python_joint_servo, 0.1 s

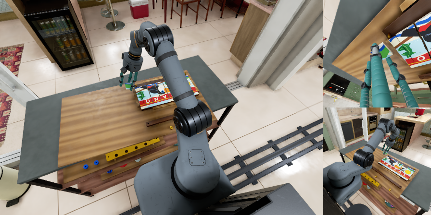R joints 22 -26 53 73 9 63 -24, 675 84 87, 4 36 -93, -7 -93 -36, 58. Torso joints 824. Base. Camera 6 144 767, 52 -22 -82, -39 -92 0
arm.servo_j([0.378, -0.454, 0.918, 1.267, 0.155, 1.102, -0.412])
arm.gripper.move(0.058)
torso.move(0.824)
base.move(0.000, 0.000, 0.000)

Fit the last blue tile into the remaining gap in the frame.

arm.servo_j([0.383, -0.453, 0.918, 1.267, 0.157, 1.106, -0.420])
arm.gripper.move(0.051)
base.move(0.000, -0.026, 0.000)
